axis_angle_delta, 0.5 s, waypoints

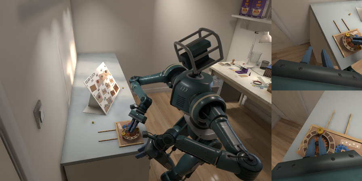R 426 29 59, 57 40 -72, 58 -81 0, 13. L 428 270 115, 58 -34 -74, -51 -86 0, 32. Base. Camera 595 893 836, -19 -85 -49, -98 21 2

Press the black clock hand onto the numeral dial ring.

right position: 0.0 -0.1 -1.0; rotation: -0.61 -0.64 -0.46 0.1; gripper: 0.0
base: 0.0 0.0 0.0
